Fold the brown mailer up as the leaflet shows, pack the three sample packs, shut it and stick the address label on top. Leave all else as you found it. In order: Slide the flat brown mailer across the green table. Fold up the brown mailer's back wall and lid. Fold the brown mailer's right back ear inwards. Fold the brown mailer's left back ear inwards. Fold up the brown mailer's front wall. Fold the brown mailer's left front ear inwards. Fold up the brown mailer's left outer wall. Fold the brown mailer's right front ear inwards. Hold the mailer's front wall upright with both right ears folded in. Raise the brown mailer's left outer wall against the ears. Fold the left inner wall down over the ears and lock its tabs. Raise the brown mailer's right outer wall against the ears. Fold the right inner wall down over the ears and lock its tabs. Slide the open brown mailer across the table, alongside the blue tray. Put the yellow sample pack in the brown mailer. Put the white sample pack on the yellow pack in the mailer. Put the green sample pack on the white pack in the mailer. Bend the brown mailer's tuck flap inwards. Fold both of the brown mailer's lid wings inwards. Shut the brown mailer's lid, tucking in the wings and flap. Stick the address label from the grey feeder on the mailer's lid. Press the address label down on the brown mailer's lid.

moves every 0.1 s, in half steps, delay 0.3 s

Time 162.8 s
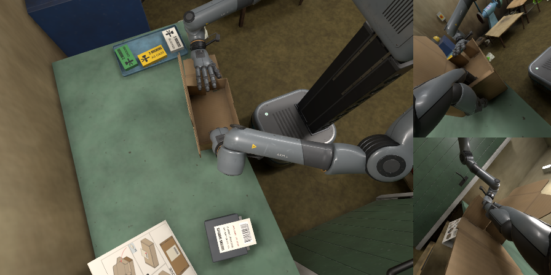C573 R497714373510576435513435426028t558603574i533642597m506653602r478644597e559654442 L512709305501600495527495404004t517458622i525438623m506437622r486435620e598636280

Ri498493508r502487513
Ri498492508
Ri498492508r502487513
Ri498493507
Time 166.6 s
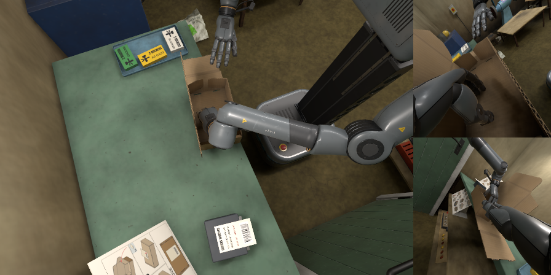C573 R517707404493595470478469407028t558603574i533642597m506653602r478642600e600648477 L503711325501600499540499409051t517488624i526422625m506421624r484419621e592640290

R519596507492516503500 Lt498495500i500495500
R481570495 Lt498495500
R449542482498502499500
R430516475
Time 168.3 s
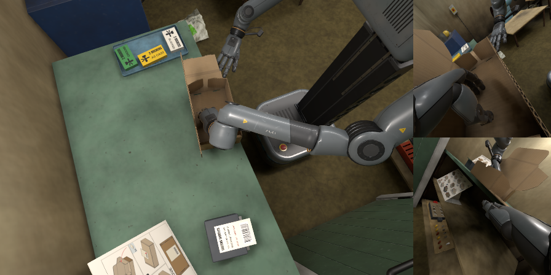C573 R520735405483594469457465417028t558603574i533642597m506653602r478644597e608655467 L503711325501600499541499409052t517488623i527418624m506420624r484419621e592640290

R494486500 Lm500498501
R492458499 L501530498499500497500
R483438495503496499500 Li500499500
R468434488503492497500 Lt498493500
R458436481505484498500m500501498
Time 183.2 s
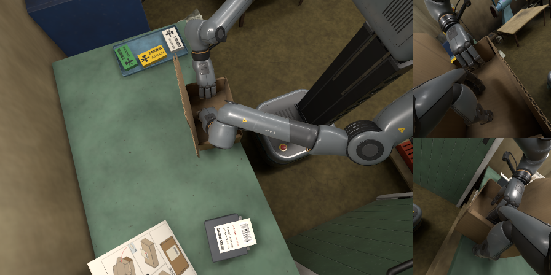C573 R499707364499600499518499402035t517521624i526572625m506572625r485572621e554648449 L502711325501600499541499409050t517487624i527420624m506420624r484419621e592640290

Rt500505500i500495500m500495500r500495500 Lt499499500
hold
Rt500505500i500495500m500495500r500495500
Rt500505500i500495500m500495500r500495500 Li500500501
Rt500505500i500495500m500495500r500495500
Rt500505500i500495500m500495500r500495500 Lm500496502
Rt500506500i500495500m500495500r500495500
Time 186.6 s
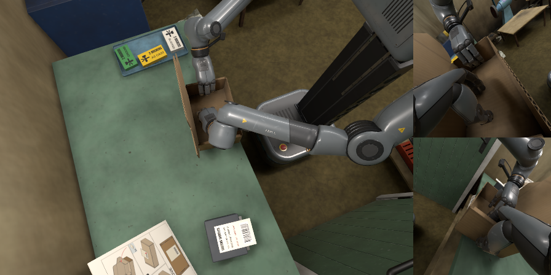C573 R498707365502599487518487402004t517538623i524557624m506558625r486560621e556649450 L502711325501600499541499409050t517487623i527420624m506419624r484419621e592640290

Rt505526489i499484493m500490495r500493497
Li500499500
Lt499499501
R494500500504500500500
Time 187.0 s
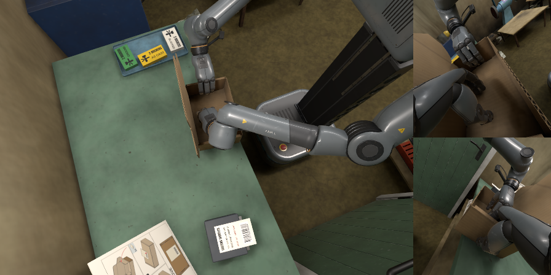C573 R498708365503598479518479404004t517538623i524558624m506559625r486560621e557650451 L502711325501600500541500409050t517487623i527420625m506420625r484419621e592640290

R494502500513500501500
R494504498520502504500 Lm500498501
R496506499522502504500 Lt499499500
R496508500522502504500
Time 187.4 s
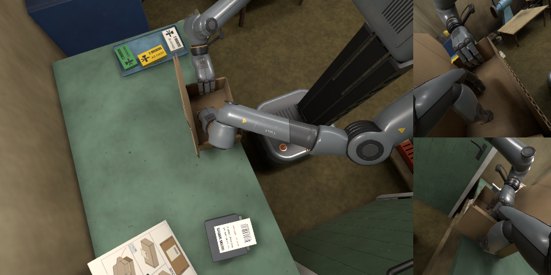C573 R498708365503598481518481404004t517538623i524558624m506559625r486560621e557650451 L502711325501600499541499409050t517486624i527420625m506420625r484419621e592640290

R494510500520500504500
R496512500523500502500
R496514500523502502500
R495514502518502503500t505526488r500496498
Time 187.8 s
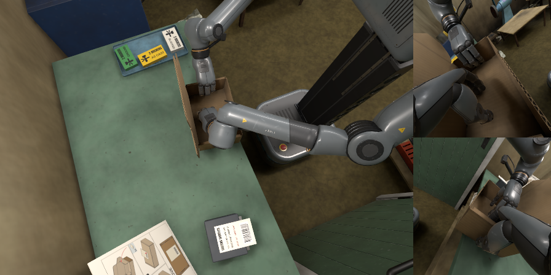C573 R498708365500600496518496402004t517538623i524557624m506558625r486559621e555648450 L502711325501600499541499409050t517486624i527420625m506419625r484419621e592640290

R494514504
Lt499500500
Lt499500500
Lt499500499m500499501
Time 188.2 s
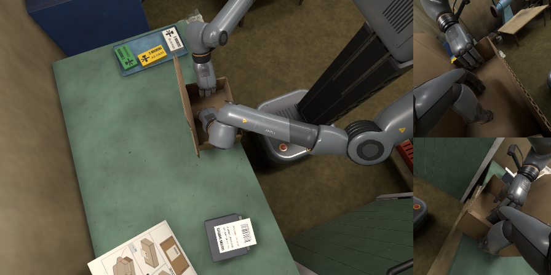C573 R498708364497600508518509402004t517537623i524557624m506558624r486558620e552647447 L502711325501600499541499409050t517486624i527420625m506419625r484419621e592640290

R494514504505502498500
R494516504507502498500
R494516504508500501500
R494518504508500501500t505527487i499486494m500492496r500498499
R494518504509502499500
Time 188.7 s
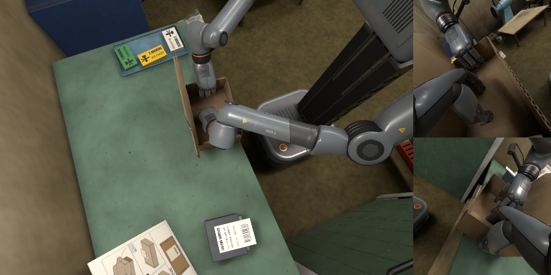C573 R498708364498600510518510402004t517537623i524556624m506558624r486558620e552647447 L502711325500600500541500409051t517487623i527420625m506420625r484419621e592640290

R494520504509502499500 Li500500499
Lt499499501
R494520504504500500500 Lm500499501
Li500500501
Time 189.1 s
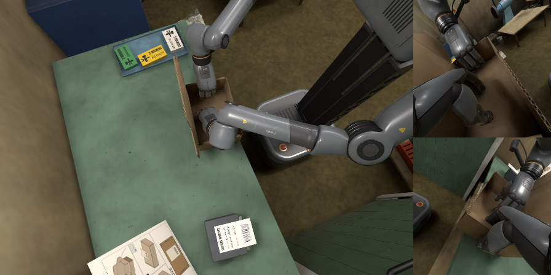C573 R498708364496599514518514403004t517537623i524556624m506557623r486558619e551647446 L502711325500600500541500409051t517487623i527420625m506419625r484419621e592640290

Li500500501
Lm500499501
Lt500499500m500499501
R495524507
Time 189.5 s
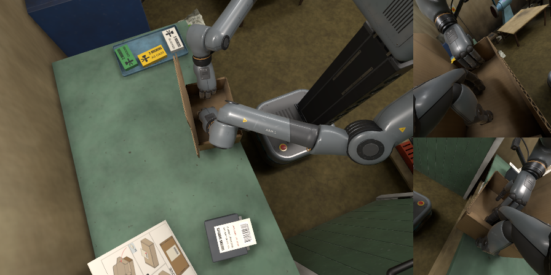C573 R498708364496599515518516403004t517536623i524556623m506557623r486558619e550647445 L502711325500600499541499409050t516487624i527420625m506420625r484419621e592640290

R496526505
R496528505t504529487m500493498r500500501
R495530507
hold
Rt504529487r500498499
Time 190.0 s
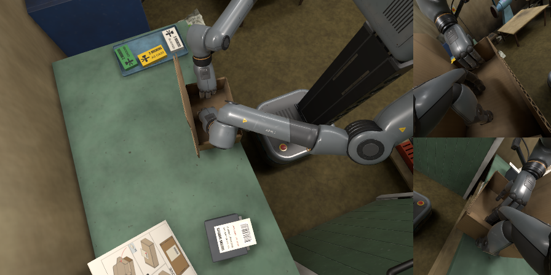C573 R498708364496599515518515403004t517536623i524555623m506557623r486558619e551647445 L502711325500600499541499409050t516487624i527420625m506420625r484419621e592640290

Lt501499500
hold
R495528507t502515495i499493498m500497499r500499500
R495524507501500496500t501500500i500499500m500499500r500500501 Li500501500
R495520507497500497500t500499500i500501500m500501500r500501500
R493516506497500497500t500499500i500502500m500502500r500502500 Lt501499501
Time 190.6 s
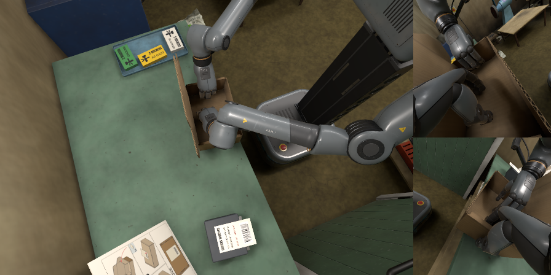C573 R499708364495599515518515403004t517536623i524556623m506557623r486558620e551647445 L502711325500600499541499409051t516487623i527420625m506420625r484419621e592640290

R494506504497500497500t500499500i500502500m500502500r500503500 Lm500500501
R494500504496500499500t500498500i500502500m500503500r500504500
R495498502494500498500t500491500i501510500m500509500r499509500
R496496500494500498500t500490500i501513500m500512500r499509500 Lt501498500
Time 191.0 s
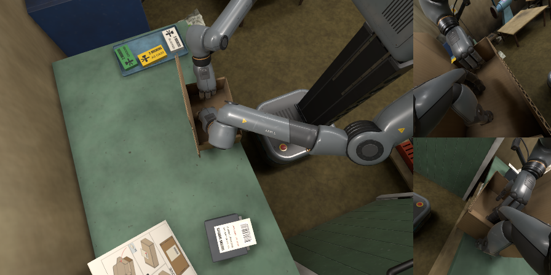C573 R498709364497599512518513403008t517534623i525558624m506559624r486560620e551647446 L502711325501600499541499409050t517487624i527420625m506420625r484419621e592640290

R496492499494500498500m500509500
R496484499494500498500i500503501m500503501r500502501 Lm500499501
R494466498490500498500 Lm500498501
R496440500488500498500 Li500500501
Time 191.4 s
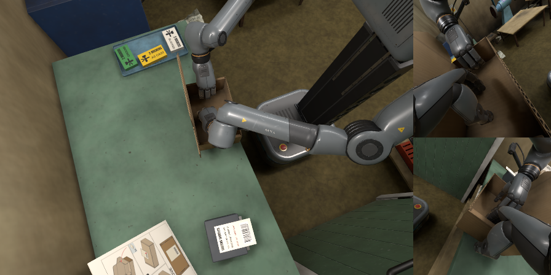C573 R498708365498600508518509402028t517526623i526569624m506570624r485569620e552647447 L502711325501600499540499409050t517487624i527421625m506421625r484419621e592640290

R496422500491500496500m500499500 Lt501497500
R496416499494500498500
R495440509500500496500 Li500499500
R494482528502500490500
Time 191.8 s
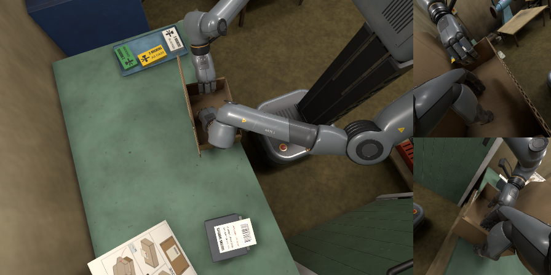C573 R498697365499600501518501402030t517524623i526570625m506571625r485570621e552646451 L502711325501600499540499409050t517487624i527421625m506420625r484419621e592640290

R492514531502500490500
R495526517500500494500 Lm500499500
R497524503
R494520498
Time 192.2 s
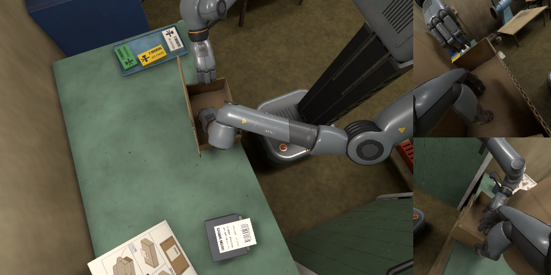C573 R498688369503600500518500402030t517523623i526570625m506570625r485570621e551643454 L502711325501600500540499409050t517487624i527420625m506420625r484419621e592640290

R494522498
R494528500503500499500
R493530502m500502501 Li500501500
Ri500503501
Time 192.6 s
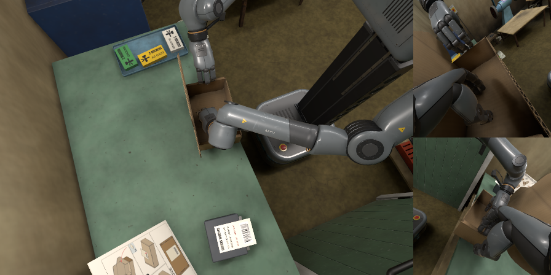C573 R498690370504600499519499402029t517523623i526569624m506569624r485570621e551643455 L502711325501600499541499409050t517486623i527419625m506419624r484419621e592640290

Rm500503502
Rm500504502
Ri500504501 Lm500500501
Rm500505502 L504514495t501495500i499506500m500505500r501506500e504500491
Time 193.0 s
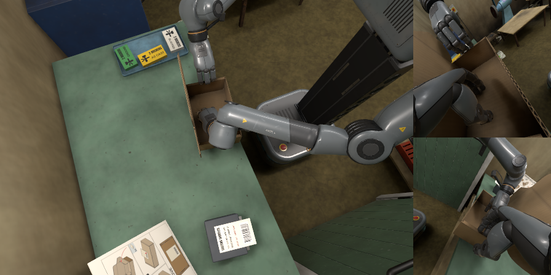C573 R498690370504600498519498402028t517523623i525568624m506568623r485570621e551644454 L502711325501600499541499409051t517486623i527419625m506419624r484419621e592640290

Ri500505501 L504488495t500495500i499511500m500511500r501510500e508494480
L497448497i499507500r500505500e508486473
Ri500505502m500506503 L486408499t500496500i500505500m500505500r500505500e501474470
L487404489i500502500m500502500
L498428471501504496500t500496500
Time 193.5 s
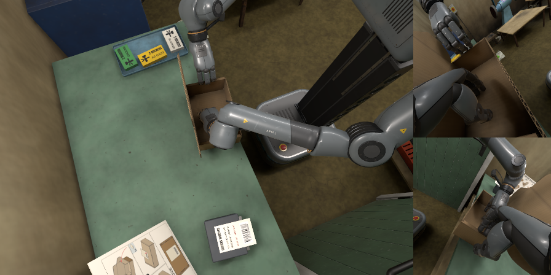C573 R498690370505600498519497402029t517523623i526569624m506568623r485570621e551644455 L503710325502600499541498409042t517483624i526425625m506424625r485425621e593639288

Ri500505501m500506503 L513458449502510494500t500496500i500502500m500502500
R496528500m500506503 L528484429502514494500t501485497i499509498m500505499
L536500419503516493500t500498500i500501500m500501500
Rm500507503 L536506418503516493500t500502500i500498500m500498500
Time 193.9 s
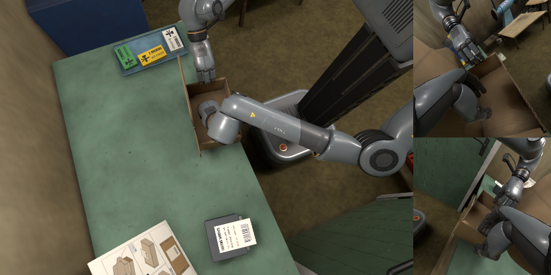C573 R498690370504600498519497402030t517523623i526569625m506569624r485570621e551644455 L503691322502600499540499408033t517479624i526430625m506430624r485429621e593634282

L527510436502514494500
Ri501506502m500508504 L510522468
L497526490
Rm500509504 L494524500
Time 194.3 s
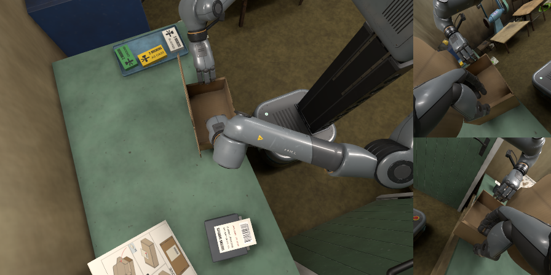C573 R498690370504600498519498402029t517523623i526569624m506568624r485570621e551644455 L511688307505600501529499404025t517473623i525432624m506432624r485430621e598631275

L494522498
L495524496
Ri501506500m500509503 L496526494m500499502
Lm500498503
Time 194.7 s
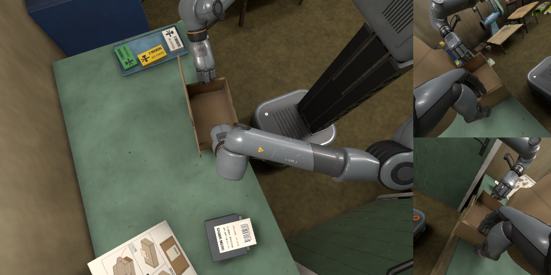C573 R498690370504600498519497402030t517523623i526569625m506569624r485570621e551644455 L513692303506600501526500404029t517476623i526430624m506430624r485430621e599632275

Lm500497504
Lm500496504
Lm500495504
Lm500494505
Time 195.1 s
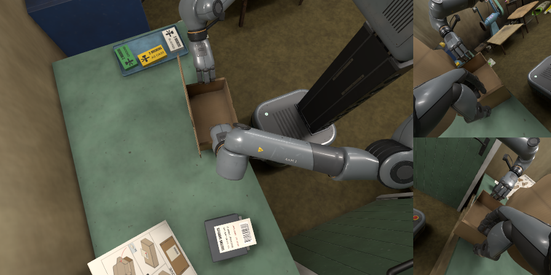C573 R498690370504600498519497402031t517523623i526571625m506570624r485570621e551644455 L513692303505600502526500403028t517476623i526430624m506433622r485430621e599632275

Ri500503501 Lm500493505
Rm500507504
Ri500502500 Lm500492505
R497516501 L498510495m500491505
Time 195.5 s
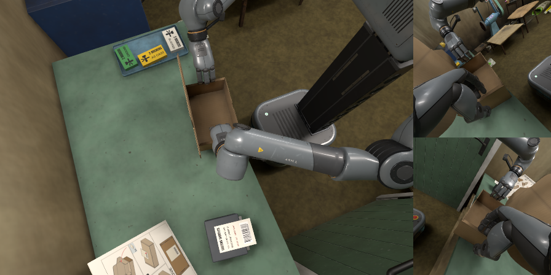C573 R498690370503600498519497402032t517523623i526572625m506571624r485570621e551644455 L513692303505600502526501403028t517476623i526430624m506433623r485430621e599632275

R497496501 L498492495
R501490487504500500500i500498500 L492486510498500499500m500491503
R504492463502500507500i500497500 L488490530497500507500m500499499
R508506464501500509500m500502500 L494506532496500509500m500505497
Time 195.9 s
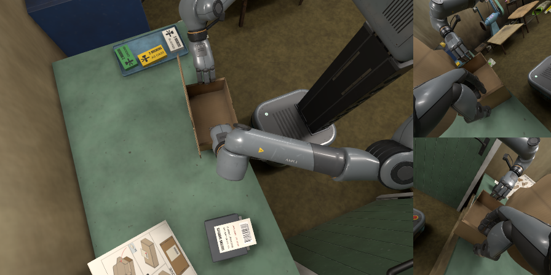C573 R498690370504600498519498402032t517523623i526573625m506571625r485570621e551644455 L513692303505600502526500404029t517476623i526430624m506432625r485430621e599632275

R505526481500500506500m500495497 L500528517
R501544496i500499500m500493497 L499542504m500504498
R497548501 L498548499
R497536501m500497499 L500538500
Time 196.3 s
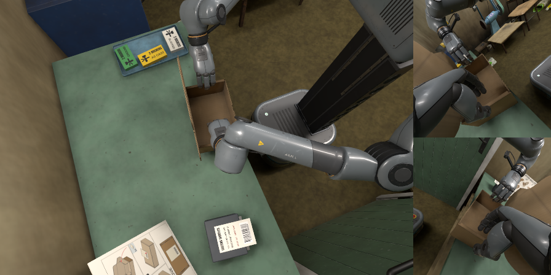C573 R498689365501600500519500402035t517523623i526571625m506577628r485570621e551644453 L511691307502600500526499404031t517476623i526430624m506426626r485430621e600633275

R502516501
L502502501
hold
hold
